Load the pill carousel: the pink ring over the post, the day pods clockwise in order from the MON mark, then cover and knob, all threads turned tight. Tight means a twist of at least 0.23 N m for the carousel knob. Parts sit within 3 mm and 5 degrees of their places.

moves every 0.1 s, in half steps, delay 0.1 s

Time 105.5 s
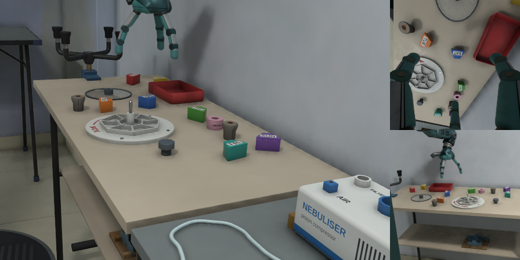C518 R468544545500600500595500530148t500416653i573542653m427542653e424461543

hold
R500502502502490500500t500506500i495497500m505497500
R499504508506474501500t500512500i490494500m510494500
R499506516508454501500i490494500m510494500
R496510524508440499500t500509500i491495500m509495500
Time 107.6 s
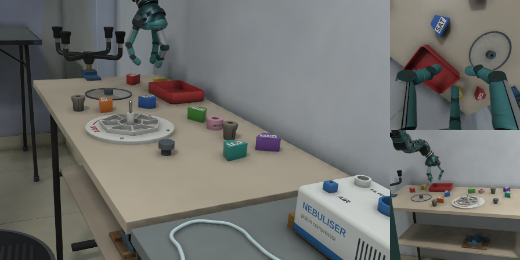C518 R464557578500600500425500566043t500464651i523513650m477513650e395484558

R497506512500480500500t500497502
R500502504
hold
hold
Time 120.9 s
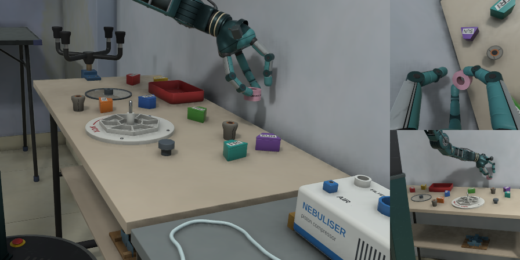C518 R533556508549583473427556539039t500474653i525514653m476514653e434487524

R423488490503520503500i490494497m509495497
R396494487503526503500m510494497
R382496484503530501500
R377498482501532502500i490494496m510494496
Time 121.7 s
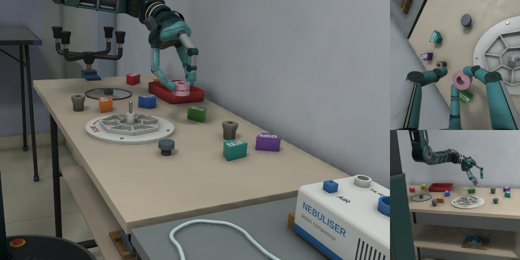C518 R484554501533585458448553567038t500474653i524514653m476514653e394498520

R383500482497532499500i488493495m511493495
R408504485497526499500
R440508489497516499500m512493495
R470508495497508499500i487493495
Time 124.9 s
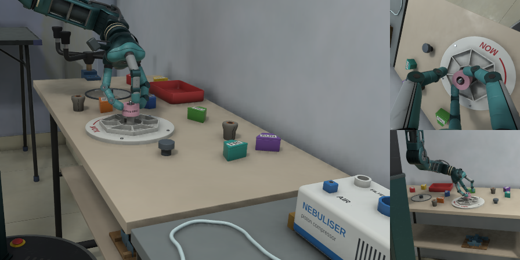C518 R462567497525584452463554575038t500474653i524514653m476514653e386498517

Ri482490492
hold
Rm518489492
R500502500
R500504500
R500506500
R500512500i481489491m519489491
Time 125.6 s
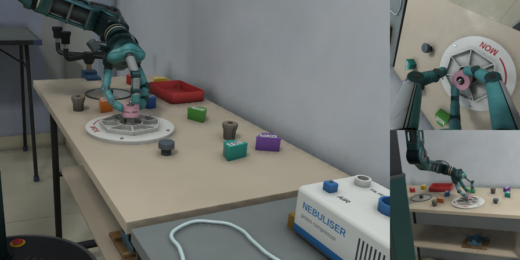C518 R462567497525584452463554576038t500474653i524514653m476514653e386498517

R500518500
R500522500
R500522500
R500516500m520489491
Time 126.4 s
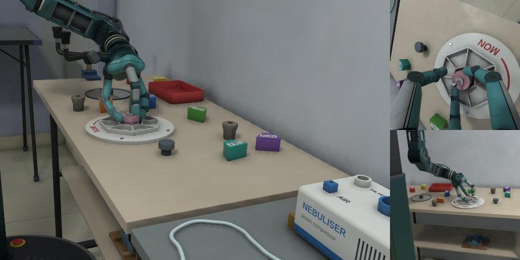C518 R462573497525584452463554576038t500474653i524514653m476514653e389498519

Ri480488490m520488490
Rt500498500i481489491m519489491
Rt500493500i487492492m514492492
Rt500489500i491495493m509495493
R500502500i493496493m508496493
Rt500495500i494496495m506497495
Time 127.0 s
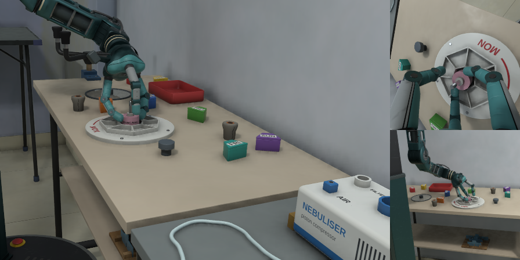C518 R462573497525584452463554576044t500465653i524514651m476514651e390498519

Ri495497496m505497496
Ri497498498m503498498
R499498503i498499499m502499499
R499490503i499500500m501500500
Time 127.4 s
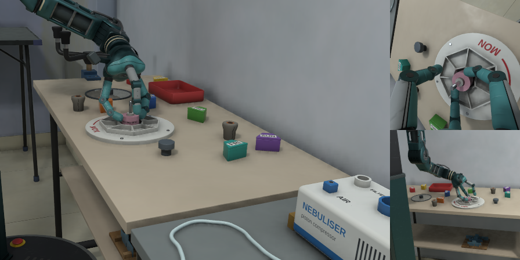C518 R462574497525584452463554575047t500463653i525514649m475514649e390498519

R498478501i500500501m499500501
R499458503503498501500i501501501m498501501
R498440505504498500500t500502500i501501502m499501502
R495440521510498503500i503502502m497502502
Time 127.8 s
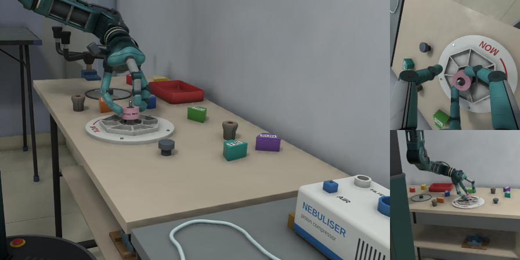C518 R462567497525585453462553576049t500463653i526515650m474515650e387498518

R495450543515496505500i503502502m496502502
R495468573517494506500i503502501
R492486598522494506500
R489496612523494508500
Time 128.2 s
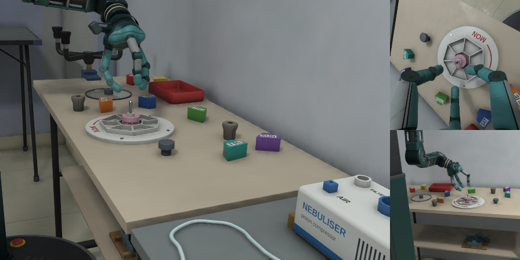C518 R461558510523590464458543580053t500465653i529517652m470517652e382498515

R487500615523494508500
R487500615524494507500
R488500617524496507500
R488500617524494507500
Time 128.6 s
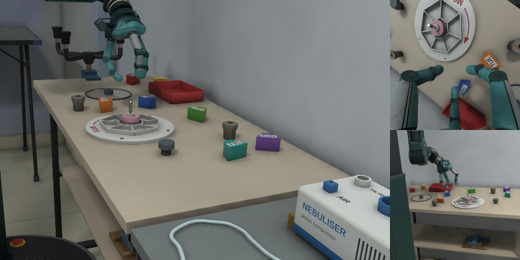C518 R457558538519597483452525584054t500465653i530517652m470517653e390498518

R488502617524494507500
R488502617526494507500
R488500617526494505500
R488500617524494506500
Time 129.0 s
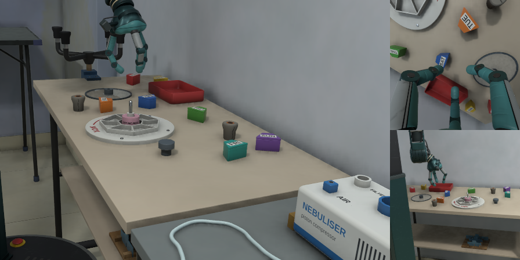C518 R454558564516599501447508585054t500465653i530517652m470517653e396498526

R487500615524494506500
R487500615526494505500
R487500615526494505500
R487500615524492506500
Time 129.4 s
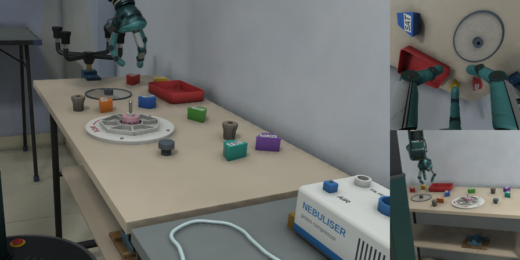C518 R452558586512598517444493583054t500465653i530517652m470517653e400497533

R489500614524492506500
R489502612526494505500
R487506604525494503500
R491518579523494504500
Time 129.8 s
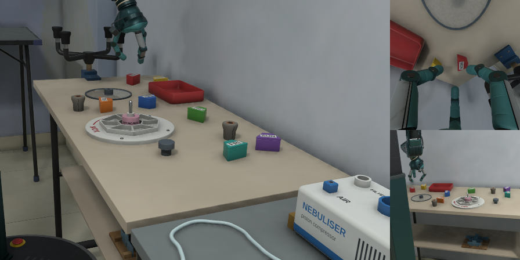C518 R449559611507594534440477577054t500465653i530517652m470517653e404493545

R494530550519496503500
R498530522513498501500
R498522507
R500512500
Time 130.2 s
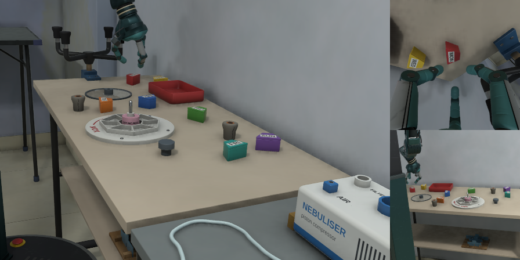C518 R448564621505589545439467572054t500465653i530517652m470517653e406491550

hold
R502500499500498500500
hold
R499500498
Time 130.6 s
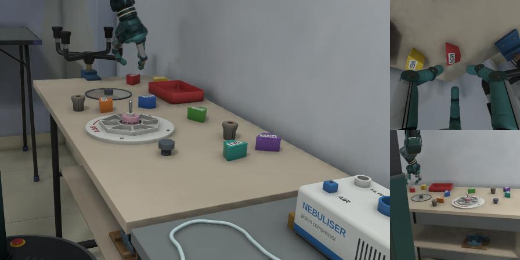C518 R448565622505589546438467571054t500465653i530517652m470517653e406491550

hold
R499506498
R500512500
R498522501
R497530499500498500500
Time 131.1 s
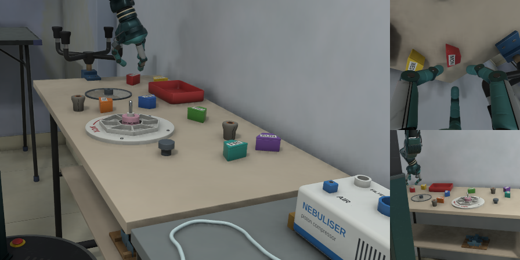C518 R448567621505589546438467571054t500465653i530517652m470517653e407491551

R497534499
R500532500t500502500i499499500m502499500
R500526500t500508500i494496500m507496500
R499516498t500503500i499499500m502499500
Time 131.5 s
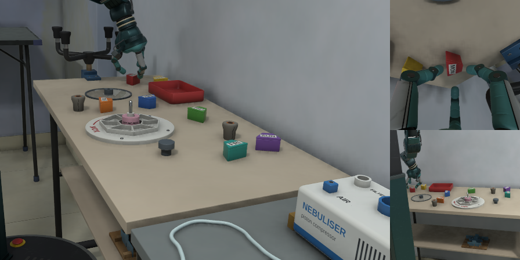C518 R447573621504589546438467571053t500465653i530517652m470517653e407490553

R500506500t500505498i494496498m506496498
R500502500t500503500i498499500m503498500
Rt500505500i496498500m504498500
Rt500503501m503498501
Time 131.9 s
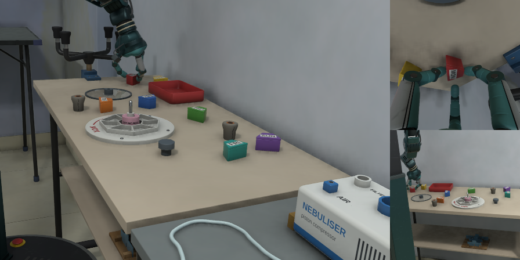C518 R447575621504589546438467571041t500471652i525514652m476514652e408489554

Rt500499500i499500500
Rt500503498i495497498m504498498
Rt500508497i490494496m509495496
Rt500512496i487492494m512493494
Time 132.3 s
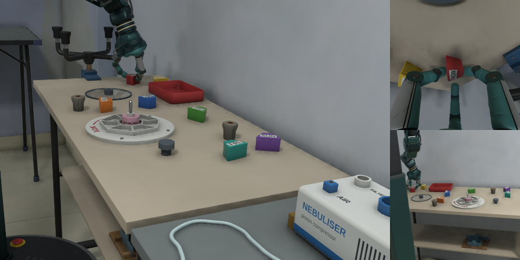C518 R447575621504589546438467571037t500472652i524514652m479512652e408489554

Ri488493495
Rt500511496i487493495
hold
R500490500
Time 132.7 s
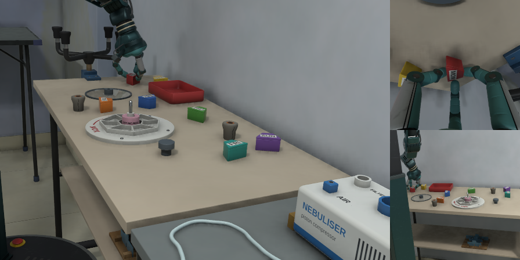C518 R447575621504589546438467571027t500474652i523513651m488507648e408489554

R500478500
R500458500500504500500
R499436498501510502500
R499424492499520503500
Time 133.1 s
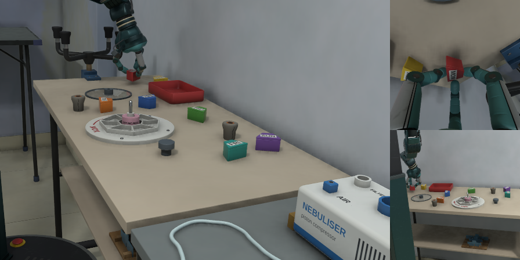C518 R447570621505589546439467572027t500474652i523513652m488507648e407490552

R498424479495532504500
R500442451496540506500
R502468419496546506500
R504488395498548505500
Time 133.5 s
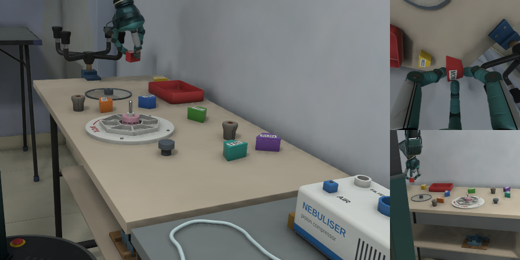C518 R447555616512590542456467584027t500474652i523513652m488507648e404493547

R503496383500548504500
R501500379500548504500
R503502383501548502500
R503502383503548501500
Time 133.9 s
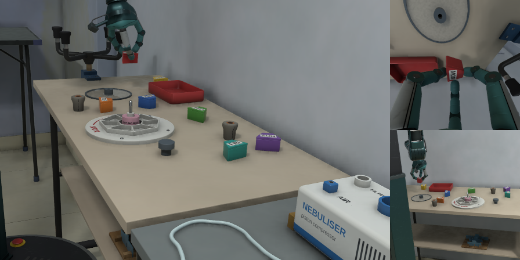C518 R448553588524591534494466594027t500474652i523513652m488507648e397498528

R503502383504548500500
R503502383504548499500
R503500383504550499500
R503500383503550501500
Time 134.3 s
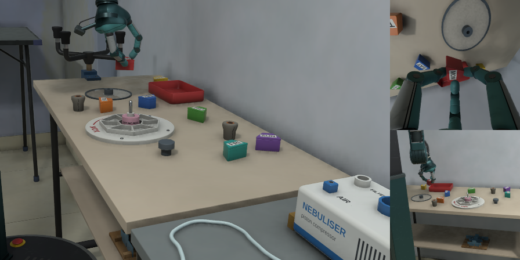C518 R449554562535590527528463589027t500474652i523513652m488507648e386498515

R504500385501550502500
R504500385501550502500
R504500385498552501500i488492495
R504502385496554501500i488492495
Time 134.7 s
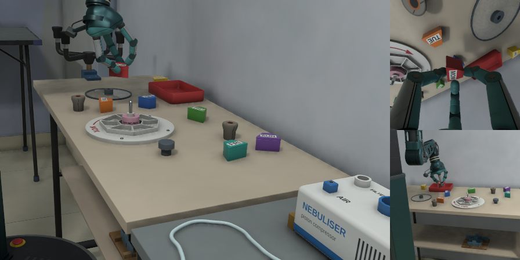C518 R450554540541590516555462574027t500474652i523513652m488507648e378497512

R504502385496554500500i488492495m502498499
R506500384495554498500i488492495m502498499
R506500386493556498500i488491495m502498499
R507508394491558499500i488491495m502498498
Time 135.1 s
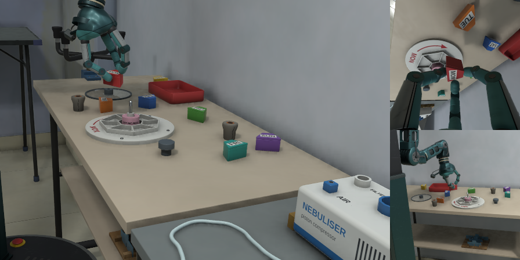C518 R451554511544590494582463543027t500474652i523513652m488507648e375497519

R506516407489558500500i488491495m502498498
R505530438490552502500i489491495m502498499
R505544468491544504500i489491495m502498499
R504540488493530503500i489491495m502498499
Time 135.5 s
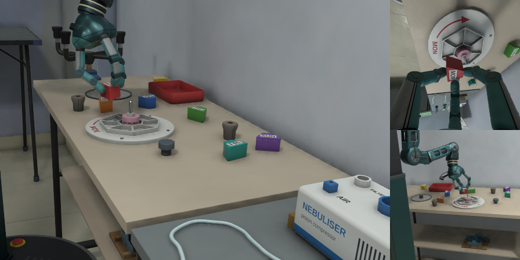C518 R451557494537589474593465512027t500474652i523513652m488507648e381498521

R501524497496516501500i489491495m502498499
R501510502i489491495m502497499
Ri489491495m502497499
R500500500i489491495m502497498
